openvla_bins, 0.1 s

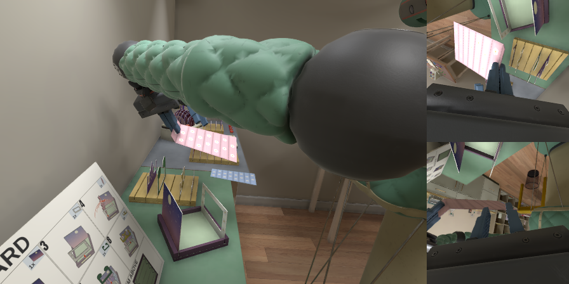R -42 -70 802, 38 84 -38, 55 12 83, 30. L -107 -37 680, 38 72 58, -92 25 29, 0. Camera 519, 8 -94 -33

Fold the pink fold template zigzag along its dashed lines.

125 126 124 130 146 118 70 135 131 127 130 117 114 1
